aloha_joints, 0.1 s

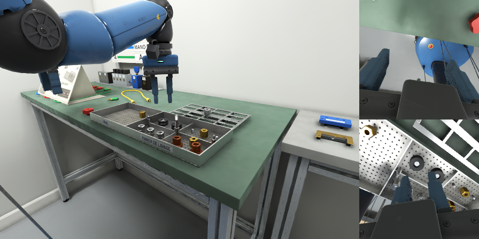R joints -13 13 95 -1 -109 -32, 503 -123 89, 0 -1 -100, 70 -71 1, 30. L joints 17 -11 124 0 -113 -17, 342 296 99, 0 0 -100, 0 -100 0, 94. Torso joints 808. Base. Camera 131 -497 224, 72 60 -36, 64 -77 -2
[0.297, -0.191, 2.172, -0.001, -1.979, -0.297, 1.00, -0.220, 0.234, 1.656, -0.010, -1.894, -0.564, 0.32, 0.808, 0.000, 0.000, 0.000]

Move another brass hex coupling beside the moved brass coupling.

[0.298, -0.191, 2.172, -0.001, -1.979, -0.297, 1.00, -0.341, 0.272, 1.587, 0.001, -1.862, -0.321, 0.32, 0.808, 0.000, 0.000, 0.000]
